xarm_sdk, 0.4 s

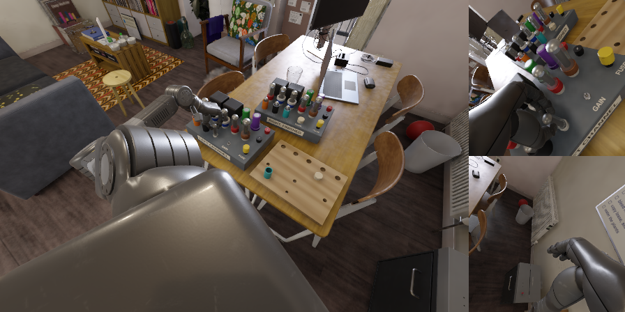R 552 -228 1336, 0 0 -100, 100 0 0, 96, tips 15 -12 123, 21 106 124, 4 106 125, -13 107 122, -28 104 102. L 261 596 866, 2 2 -100, -100 0 -2, 12, tips 16 -35 123, 24 -61 125, 7 -62 125, -10 -43 56, -22 -42 51. Base. Head 58 54. Camera 30 62 1451, 31 49 -81, 85 -53 0
right.set_servo_cartesian([552.2, -228.3, 1336.0, 179.9, 0.1, 90.0])
right.set_gripper_position(850)
right.move_thumb(14.9, -12.0, 123.1)
right.move_index(21.1, 105.6, 124.2)
right.move_middle(3.9, 106.3, 125.3)
right.move_ring(-12.5, 106.7, 121.6)
right.move_little(-28.1, 104.4, 102.2)
left.set_servo_cartesian([260.8, 596.3, 866.4, -179.0, 1.2, -90.2])
left.set_gripper_position(102)
left.move_thumb(16.0, -34.8, 123.4)
left.move_index(24.3, -61.1, 124.8)
left.move_middle(7.4, -61.5, 124.8)
left.move_ring(-10.3, -42.5, 55.8)
left.move_little(-22.0, -42.0, 50.6)
base.move(0.0, 0.0, 0.0)
head.move(57.8, 54.4)

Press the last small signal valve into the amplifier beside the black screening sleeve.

right.set_servo_cartesian([551.9, -229.0, 1336.0, 179.9, 0.1, 90.0])
left.set_servo_cartesian([257.5, 595.1, 848.4, -179.2, 1.1, -90.2])
left.set_gripper_position(0)
left.move_thumb(18.9, -61.9, 111.3)
left.move_index(21.4, -47.0, 118.8)
left.move_middle(5.7, -45.6, 116.9)
left.move_ring(-10.5, -42.8, 55.7)
left.move_little(-21.5, -42.0, 50.5)
base.move(-0.1, -0.1, 0.0)
